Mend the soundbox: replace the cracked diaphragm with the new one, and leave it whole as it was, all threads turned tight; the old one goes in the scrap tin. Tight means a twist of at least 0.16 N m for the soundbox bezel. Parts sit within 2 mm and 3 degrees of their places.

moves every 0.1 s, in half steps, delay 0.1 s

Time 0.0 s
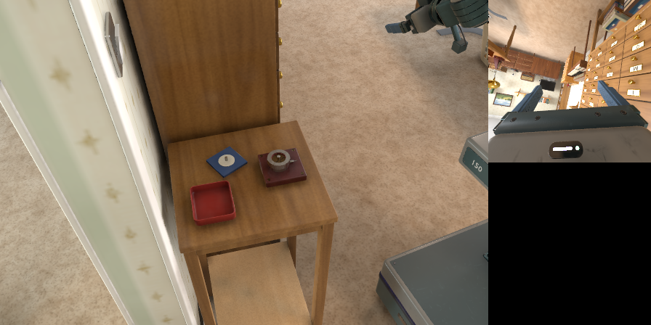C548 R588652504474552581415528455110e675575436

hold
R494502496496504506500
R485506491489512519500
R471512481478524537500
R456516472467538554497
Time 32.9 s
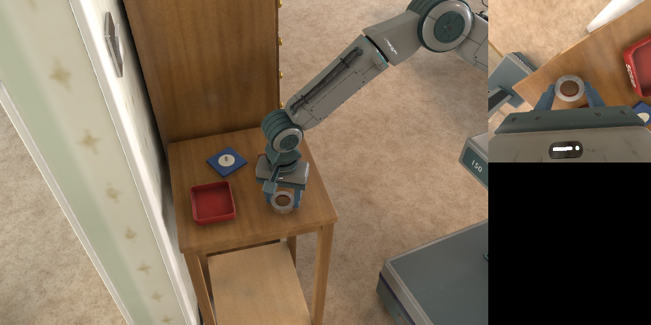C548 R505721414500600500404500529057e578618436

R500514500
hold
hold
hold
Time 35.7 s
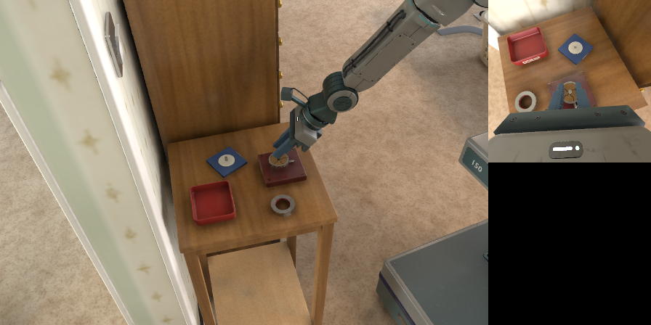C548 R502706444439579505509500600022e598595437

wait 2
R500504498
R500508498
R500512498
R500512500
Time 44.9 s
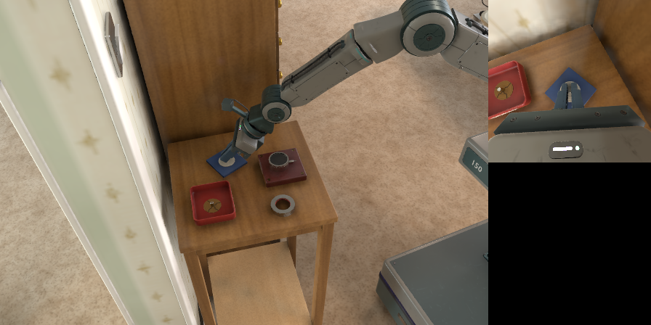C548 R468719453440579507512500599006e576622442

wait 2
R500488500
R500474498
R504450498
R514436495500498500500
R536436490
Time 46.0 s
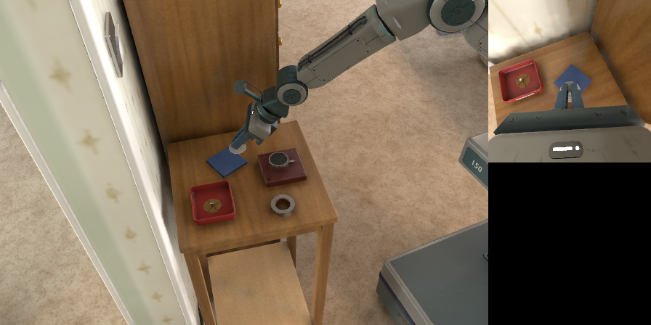C548 R481704449439579506510500600006e589603439

R595502473500498500500
R575510476
R555514483500498498500
R532518492
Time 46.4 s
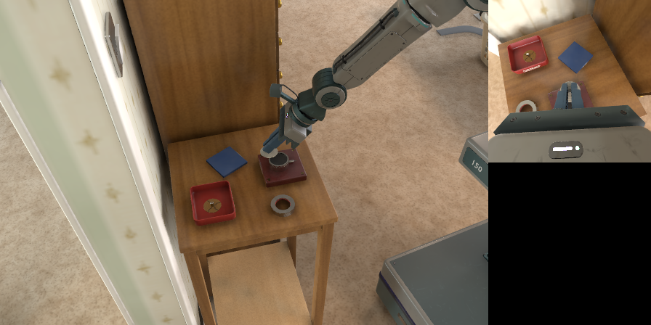C548 R499705445439579505509500600006e597596436

R512518497
R502514500
hold
R500500500
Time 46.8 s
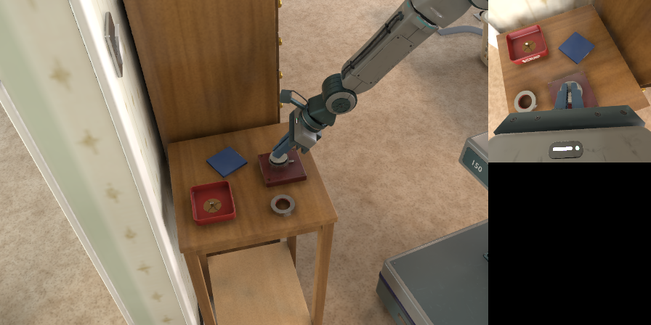C548 R502708444440580505508500600006e597596436

hold
hold
R500506500
R500510502
R500512502
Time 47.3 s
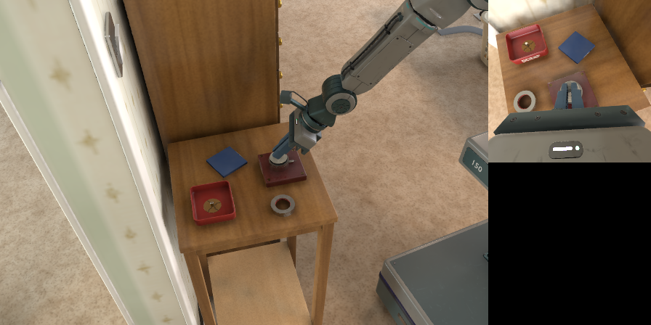C548 R502709444440580505508500600006e596597436

R502510502
R502508502
R500506500
R500504500
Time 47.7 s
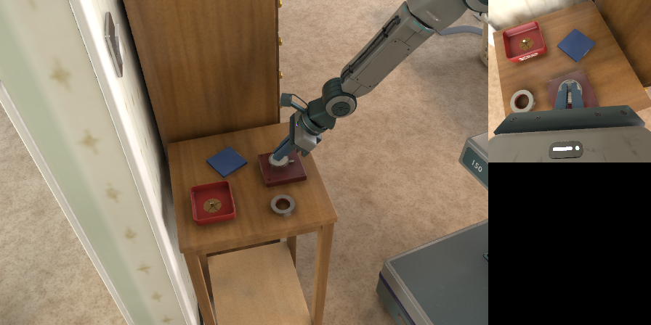C548 R502711444440580505508500600006e595597437

hold
hold
hold
hold
R500502500500500500516
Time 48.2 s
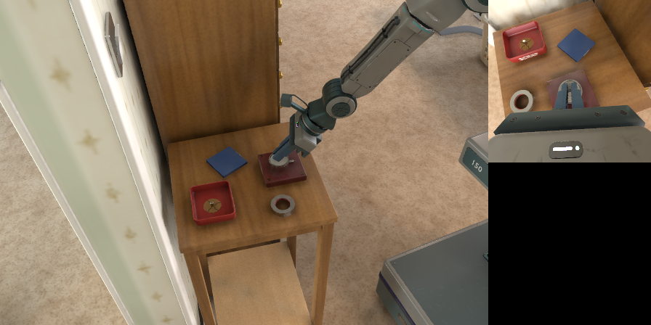C548 R502711444439579505508500600006e595597437

hold
hold
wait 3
R500488500
R500478500502498498505
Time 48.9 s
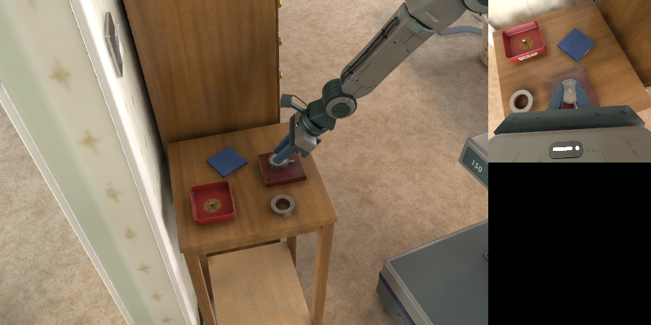C548 R502711444439579505508500600022e595597437

R502470498510486491500
R502474492519470485514
R503480478531448474500
R504486460538432466510
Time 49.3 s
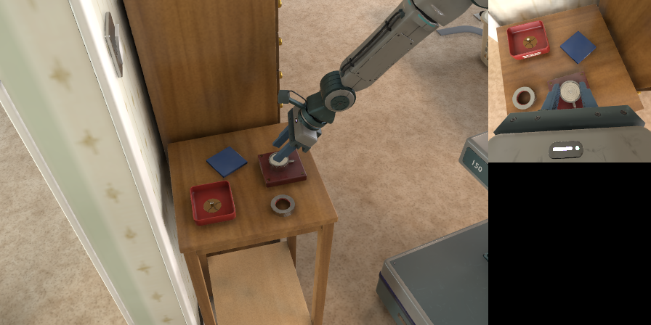C548 R502706443444583504494491599039e598595438

R505494446538422462500
R503500438534418462511
R503504438528416462500
R505504436524414463511
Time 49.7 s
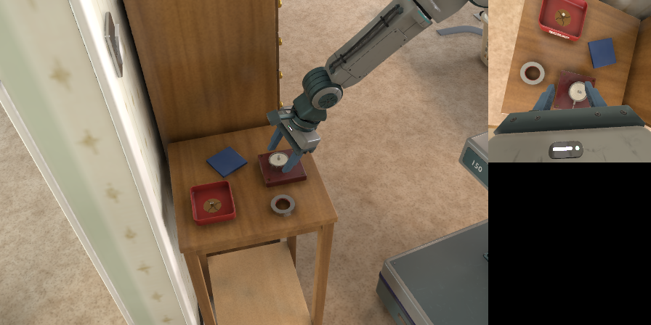C548 R503705432465594502440476577060e594599441

R507504436520412463500
R505506436514412465509
R503518442508418468500
R503534448503428472500
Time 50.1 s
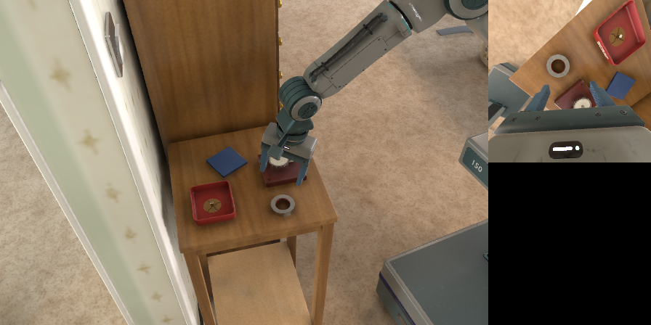C548 R504705420488599501404489525080e585608442

R504548466501454480500
R503552484499478490500
R502542496
R500528500
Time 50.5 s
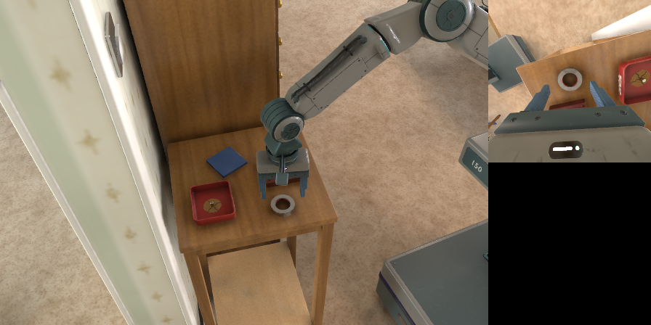C548 R505714414501600500400501497080e579617441

R498512500500500502500
R500504500
hold
hold
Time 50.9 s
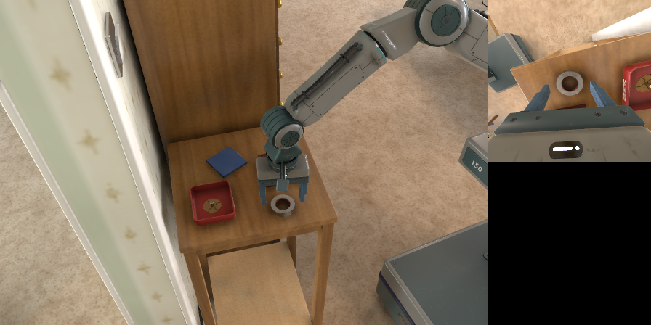C548 R505717414500600500400500497080e578617441

hold
R500502500
R498506500
R498508498
R498510498
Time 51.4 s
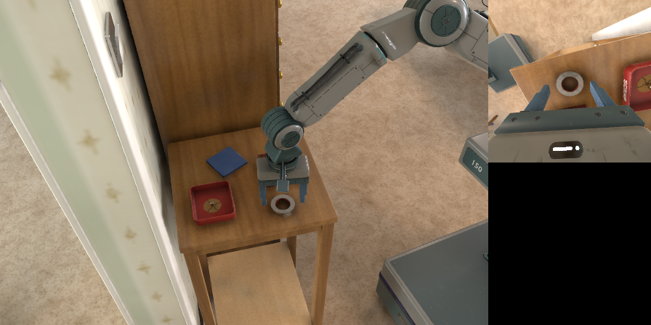C548 R505718414500600500400500497080e578618441

R500510498
R500510500
R500510500500500500497
R500510500
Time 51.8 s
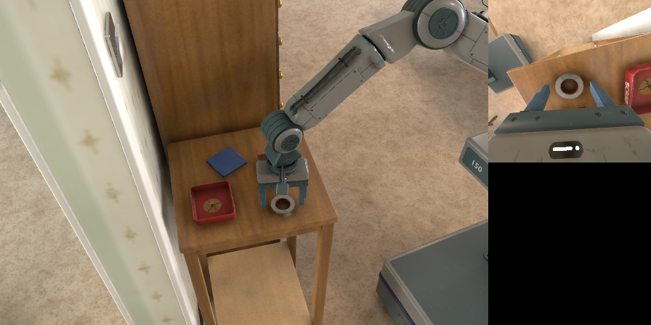C548 R505720414500600500400500497077e577619441

R500510500
R500508500
R500506502
hold
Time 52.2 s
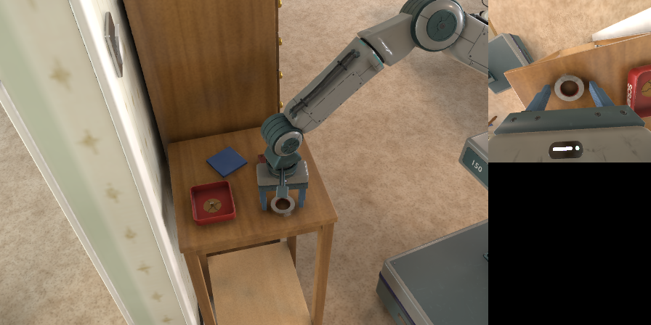C548 R505722413500600500400500497077e577620441

R500502500
R500500500500500500469
hold
hold
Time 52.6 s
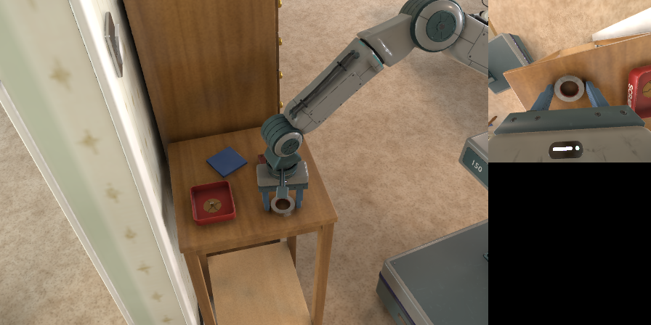C548 R505722414500600500400500497057e577620441

R500500500
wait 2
R500488500
R500474500500496500500
R500452502500472500500e511484517
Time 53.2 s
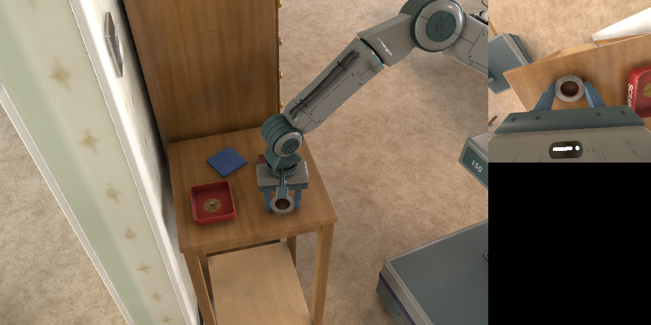C548 R505721414500600500400500496057e577619441

R500438508500446500500
R499436520500422500500
R500444532500410498500
R499460550500404498500
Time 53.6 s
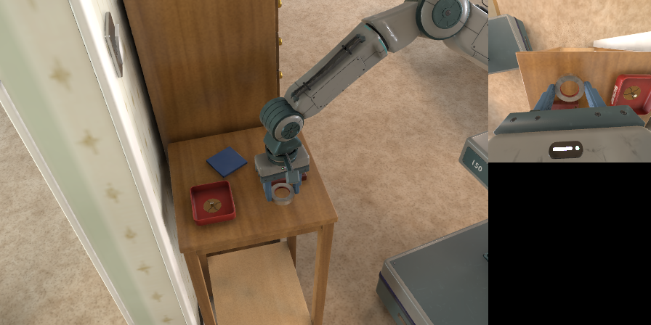C548 R505709416500600500409500458057e580616447

R497476566500402500500
R498490580500402500500
R498496584500404500500
R498500582500410498500
